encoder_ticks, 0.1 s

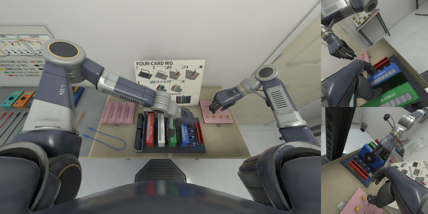R joints 71 63 -71 85 98 -104 -85, 400 -313 152, 0 0 -100, -17 98 0, 38, tips 15 20 125, 24 73 126, 6 73 125, -10 40 66, -21 39 60. L joints 7 96 -115 105 76 -28 19, 317 -120 122, 1 -1 -100, -5 100 -1, 40, tips 16 -19 125, 23 -74 126, 7 -75 126, -10 -41 64, -21 -39 59. Torso joints 620. Base. Head 0 57. Camera 103 -2 647, 54 0 -84, 0 -100 0
2858,2761,1238,3017,3168,864,1084,38,15,20,125,24,73,126,6,73,125,-10,40,66,-21,39,60,2128,3136,740,3240,2910,1731,2269,40,16,-19,125,23,-74,126,7,-75,126,-10,-41,64,-21,-39,59,620,0,0,2048,2047,2699

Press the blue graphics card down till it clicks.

2858,2761,1238,3017,3168,864,1084,37,15,20,125,24,73,125,6,73,125,-10,40,65,-22,39,59,2129,3136,740,3240,2909,1731,2269,39,16,-21,125,23,-71,126,7,-72,126,-10,-41,66,-21,-38,59,620,0,0,2048,2046,2699
